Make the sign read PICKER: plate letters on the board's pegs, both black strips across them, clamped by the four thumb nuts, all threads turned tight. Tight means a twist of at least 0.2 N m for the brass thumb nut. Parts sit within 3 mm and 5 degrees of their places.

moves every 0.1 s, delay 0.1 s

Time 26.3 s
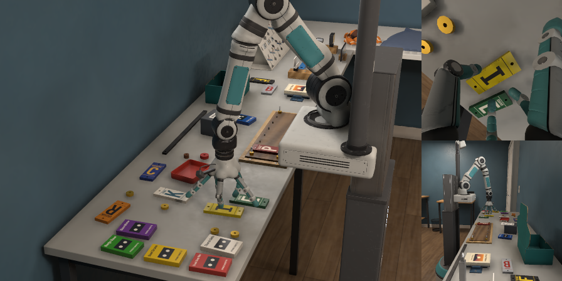C524 R514756699500600500529500596070t500457647i612464630m526535646r475535647l387463629e546597706

R501499500
hold
hold
R502499501
hold
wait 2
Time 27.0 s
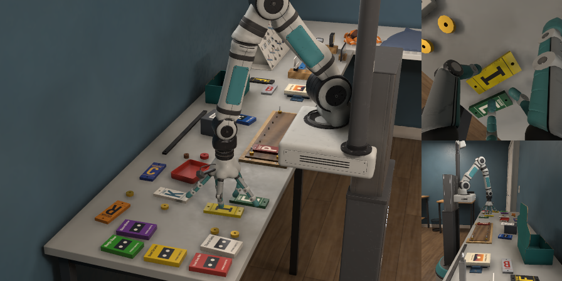C524 R514756699500600500529500596070t500457647i612464630m526535646r475535647l387463629e546596706

R500507502
R500514503500501501500
R501518503
R501517502t500502500i501499499m499499500r501499500
R501514501t500505500m497497500r503496500
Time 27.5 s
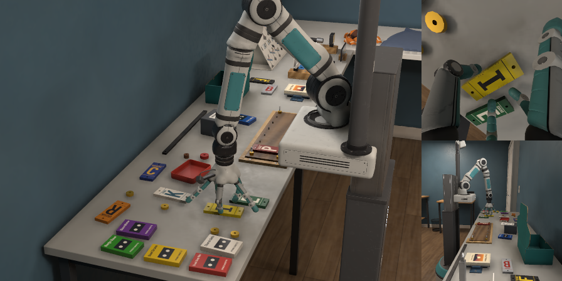C524 R514763700500600500529500596070t500457647i612464630m525535646r475535647l387463629e540602706

R501509501
R501504501t500505500i501500499m497497500r503496500
Rt500505500m498497500r503496500
Rt500505500m498497500
Rt500505500m498497500r503496500
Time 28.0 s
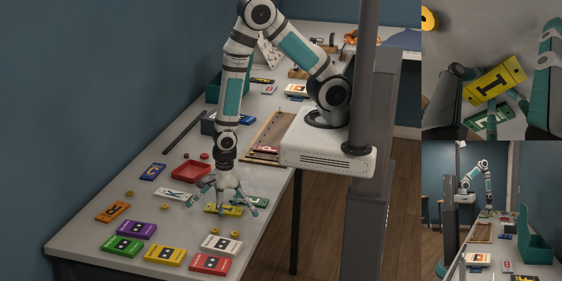C524 R514765700500600500530500596057t500465647i611464631m522530646r478530647l387463629e537604705

Rt500501500m501500500r501500500
Rt500507497i501500499m497496498r503495498l502500502
Rt500513494i498501502m494491496r506491496l506502505
Rt500517493i495502505m491488495r509487495
Ri493502506l506502505
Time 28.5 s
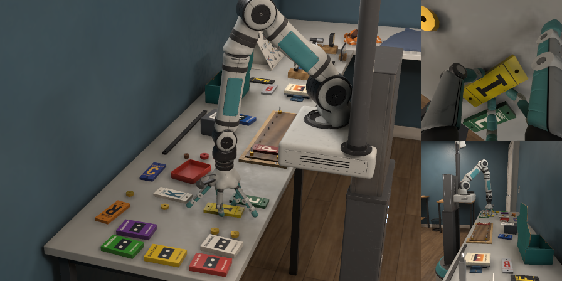C524 R514765700500600500530500596054t500467646i609465633m520530646r479530646l392465633e537604705

Ri493502506m494488496l506502505
Ri494502504r506488496l506502505
Ri496501503m496488497l506502504
R501498500i496501502r505488496l506502504
R501492500i495501503m497488496l507502504
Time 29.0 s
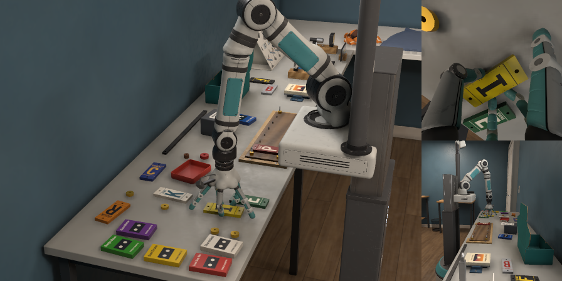C524 R514765700500600500530500596053t500466646i601467639m519529646r481529646l400468639e537604705

R501483501i497501502l507502504
R501469503i495502503r504487496l506502503
R501459507l505502503
R499457521i498501501l505502502
R497463536500501500500i498501501m497488496
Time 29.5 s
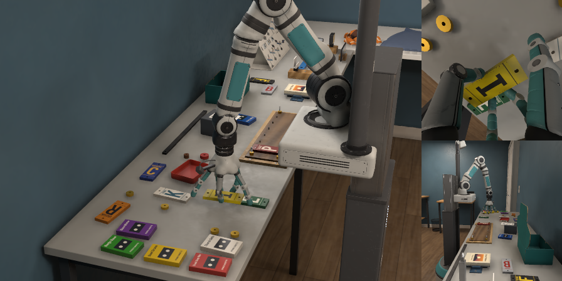C524 R513749704499600500529501596053t500466646i594470643m519529646r481529646l409470644e553592710

R497478550
R499493559501501499500
R504500562i498501501r503487496
R509501562
R515500561501501500500
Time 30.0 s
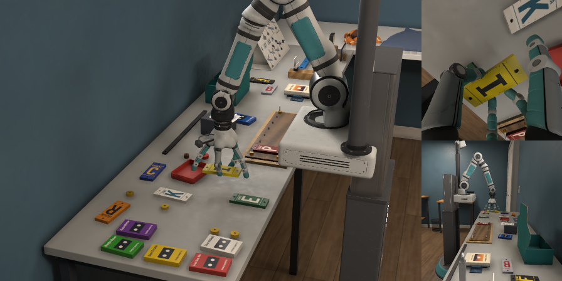C524 R514743735500600499531501595053t500466646i592470644m519529646r480529646l411471645e559589725

R519500560i498500501m498487495r503487495
R523500559
R527500558501501500500
R530500556m498488496r502487496
R533500554
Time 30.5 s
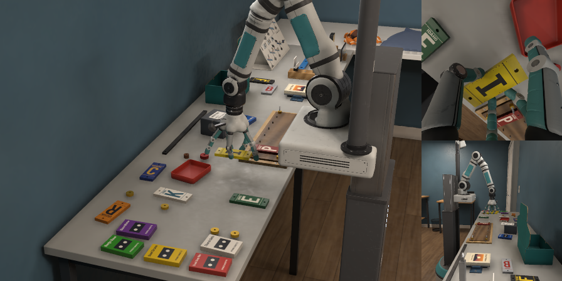C524 R528743766500600499533501595052t500466647i591471645m519528645r481528646l411471645e565589740

R535500552501501500500
R536500551
R537500551m499488496r501487496
R538501551
R537501551501501499500
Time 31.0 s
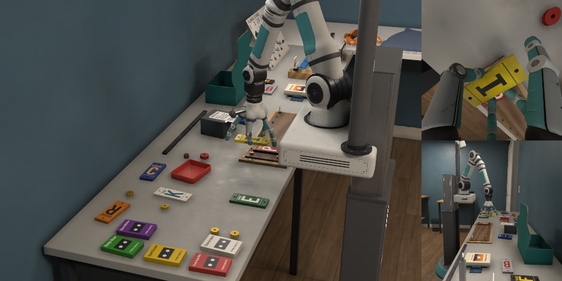C524 R547743794499600499533501594052t500466647i590471645m519528645r480528646l411471645e574591753

R537502550
R535505547
R531509542
R523511532501501500500t500517493m500487497r500486496
R515511521
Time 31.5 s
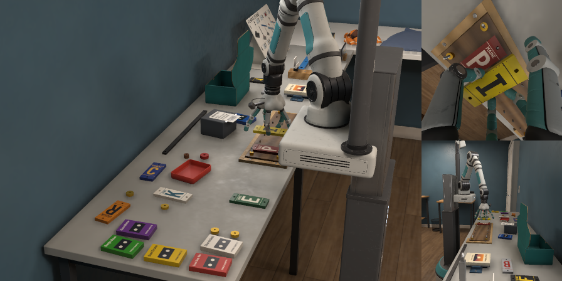C524 R565747817499600500535501594052t500465647i590471645m519528645r480528646l411471645e581597766

R508507510
hold
hold
hold
hold
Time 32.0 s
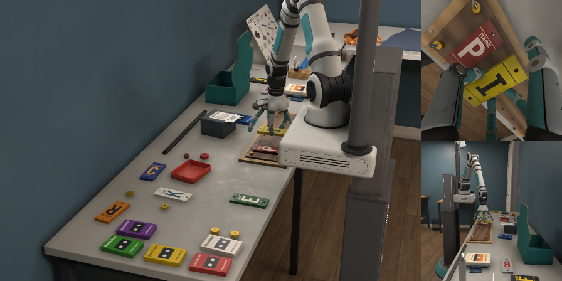C524 R567748820499600500535500594053t500465647i590471645m519528646r480528646l411471645e582599769

hold
R499500499m501487496
hold
R500499499
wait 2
R501511499
R501522499500500499500m502487496r499487496
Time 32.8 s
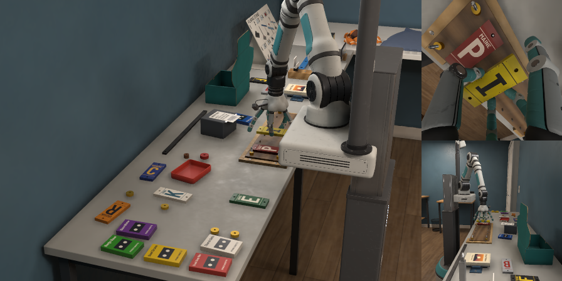C524 R567749820499600500535500594052t500465647i590471645m520527646r480527646l411471645e581600770

R500523500
R500519500
R501515499
R501511499500500500500
R500506499
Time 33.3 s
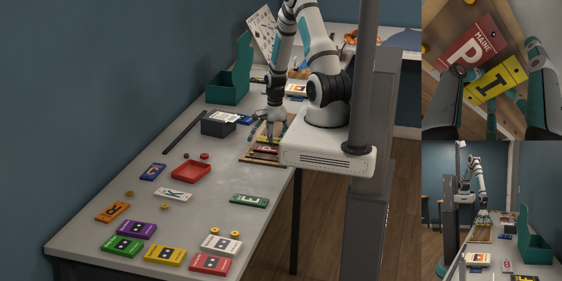C524 R567760820500600500535500594053t500465647i590470645m520527645r480527646l411471645e579606777

hold
hold
R500491499
R500478499
R501471498m501488497r498487497
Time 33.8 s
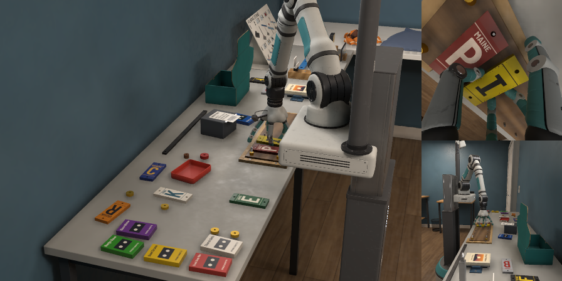C524 R567758820500600500535500594053t500465647i590470645m521527645r480527646l411471645e580604774

R501473498
R501483500
R500494500
hold
hold
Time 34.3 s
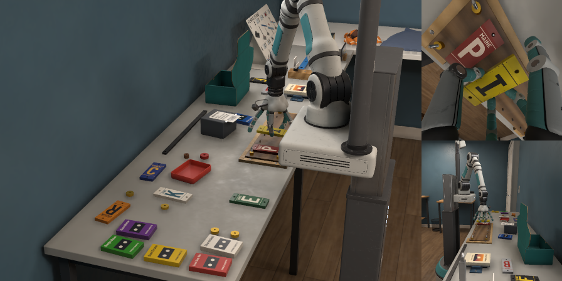C524 R567749820500600500535500594053t500465647i590470645m521527646r479527646l411471645e581599769

R500505499
R500511500499500499500
R500516500499500498500
R500518500499500497500
R499515500
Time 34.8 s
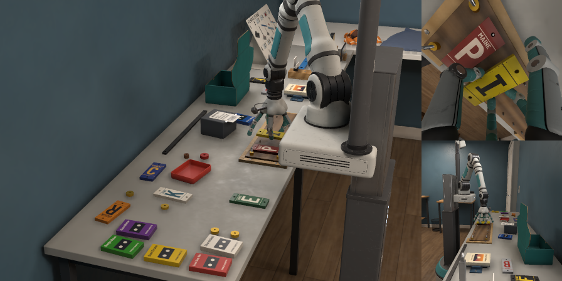C524 R567756820503600498535500594053t500465647i590470645m521527646r479527646l411471645e579604774

R499511500500499498500
R500508499
R501506499
R501506499
R501507499
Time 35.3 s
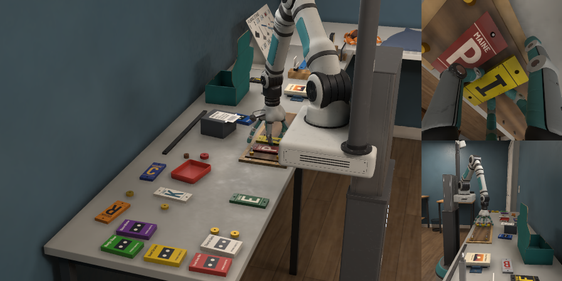C524 R566760820505600498534500594053t500465647i590470645m520527645r479527646l411471645e577607777

R500504499
Rm493491496r508491495
hold
hold
Rt500508497m497495498r502494498
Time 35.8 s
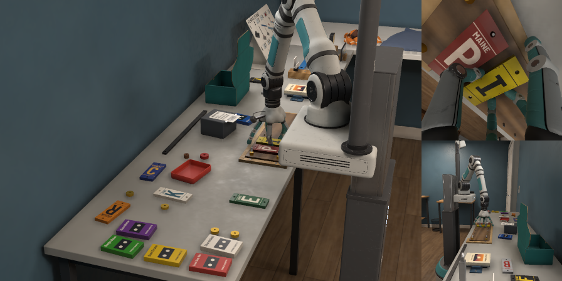C524 R566761820505600498534500594052t500466646i590470645m519528645r481528645l411471645e577608778

R501502499t500499500m501499500r498499500
Rm501500500r498500500
Rt500499500r498500500
Rt500499500m502500500r498500500
Rt500497501i501500499m502501501r498500501l498499499
R501498499t500497501m503501501r498500500
R501491499500500501500r498500500
R498481496501499502500t500494501i503499499m504503501r497503500l498499499
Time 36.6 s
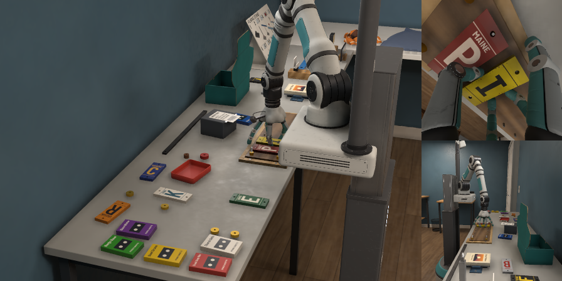C524 R567760820505600498534500594058t500462646i591471644m521530645r478530646l410471644e578607777

R493470492501497502500t500494500i510497494m504505501r497504500l489497494
R482468483501494502500t500496500i513496492m503504501r498504501l487496492
R468475471501491502500i513496491r499503500l484495489
R459486463500488502500i512496491l487496491
R455494461500487501500i509497493m500501500l490497493
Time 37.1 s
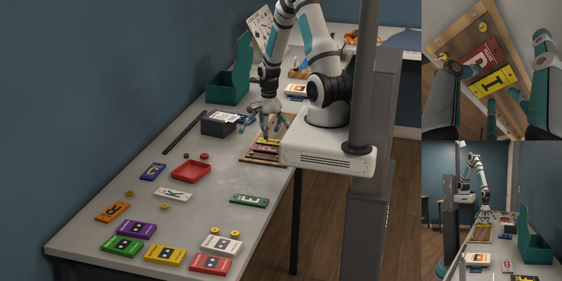C524 R556747811501600500524499597069t500457647i605466636m525534647r475534647l395466635e575596762

R455498460500487500500i506498495l495498496
R455500460499487500500i503499497
R455500460499487501500
R454500460499487501500i502499498l499500499
R454500460499487501500i502499498
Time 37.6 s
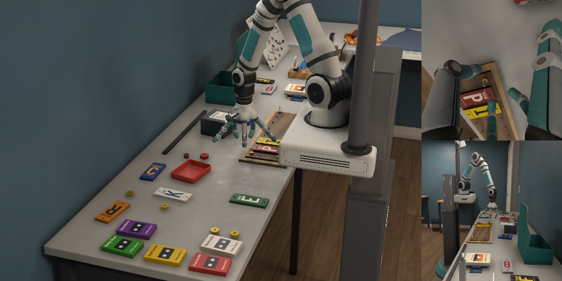C524 R530746790501600500499500600070t500457647i610464632m525535647r475535646l388464630e562595752

R454500460500487501500i504499496
R455500460500487501500i501500499l498499498
R455500460499488501500i501500499
R455500461499488501500
R455499461499487501500
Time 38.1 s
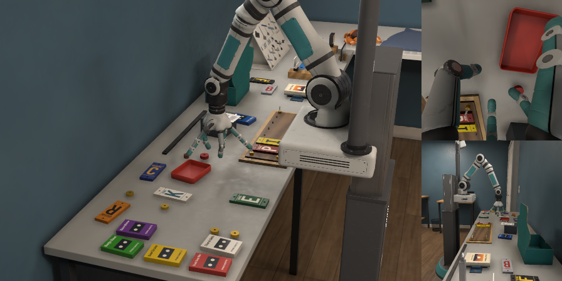C524 R505747768501600501475500597070t500457647i613464629m525535647r475535646l388464630e550597741

R455499460499487500500
R455500461499487500500
R455500461499487501500
R455499461499487501500
R455499461500487501500
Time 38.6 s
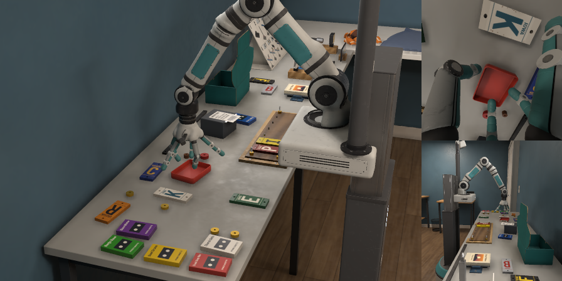C524 R479747747501600500452500588070t500457647i613464629m525535647r475535646l387463629e538604730

R456500461500487501500
R456499461499487501500
R456499461499488500500
R456499461499488500500
R456499461499487501500
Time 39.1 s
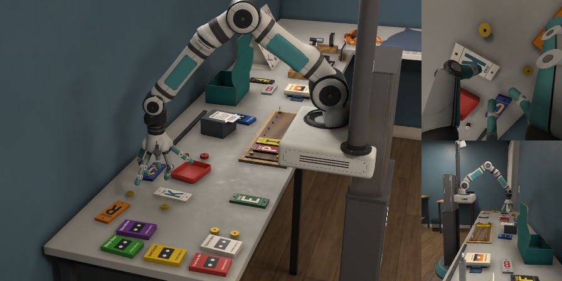C524 R454747725501600500432501574070t500457647i613464629m525535647r475535646l387463629e526615720

R456501462500487501500
R456506462500487501500
R459511464499488501500
R463516468499489501500
R470518474500491501500
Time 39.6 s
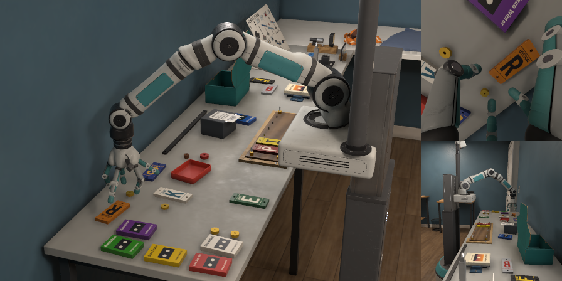C524 R429751705501600500417501555070t500457647i613464629m525535647r475535646l387463629e514636710

R480516482500494501500
R489509490499497501500
R496503497
hold
hold
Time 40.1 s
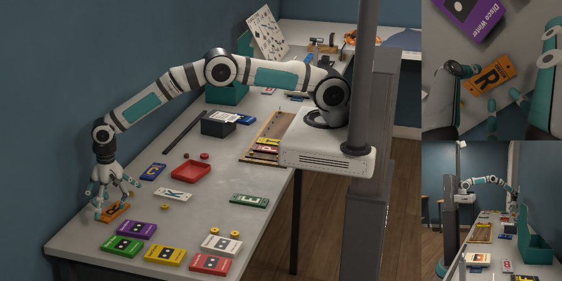C524 R421757698501600500413501548070t500457647i613464629m525535647r475535646l387463629e511647708

hold
hold
hold
R502498502
hold
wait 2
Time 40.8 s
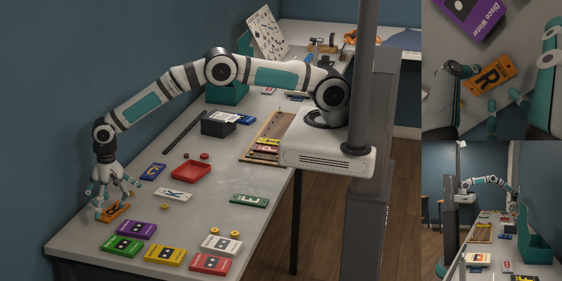C524 R421757698500600500413501549070t500457647i613464629m525535647r475535646l387463629e511646708

R502505504
R503511507501501500500
R503515506
R502515503t500502500m499499500r500499500
R501512501500500501500t500505500m497496500r502496500
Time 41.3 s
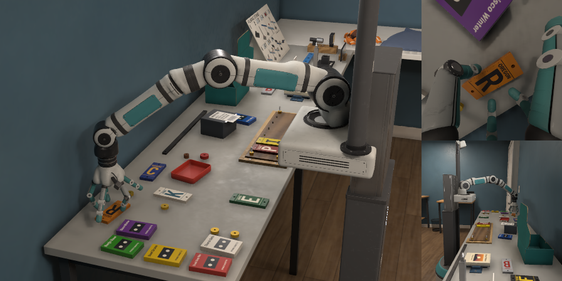C524 R421762700501600501413500549070t500457647i613464629m525535647r475535646l387463629e510650708

R501508501t500505500
Rt500505500m497496500r503497500
Rt500505500m497496500r503497500
Rt500505500m497496500r503497500
R501500500t500505500m497496500r502497500
